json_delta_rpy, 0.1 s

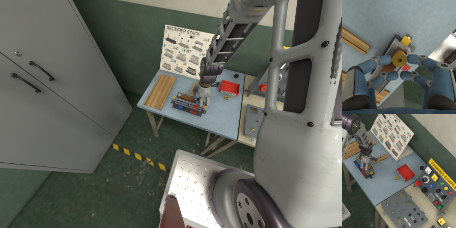R 626 178 919, 0 0 -100, -84 -55 0, 28, tips 18 -21 130, 18 23 132, -18 10 126, -18 -10 126. Camera 187 210 1502, 46 15 -88, 31 -95 0

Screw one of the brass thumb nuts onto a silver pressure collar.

{"arm": {"position": {"x": -2.2, "y": -2.9, "z": 0.6}, "rotation": {"roll": 0.0, "pitch": 0.0, "yaw": 11.6}, "grip": 0.31, "index": {"index_x": 0.0, "index_y": 1.4, "index_z": -1.2}, "middle": {"middle_x": 0.0, "middle_y": 4.0, "middle_z": 1.0}, "ring": {"ring_x": 0.0, "ring_y": -4.0, "ring_z": 1.0}}}
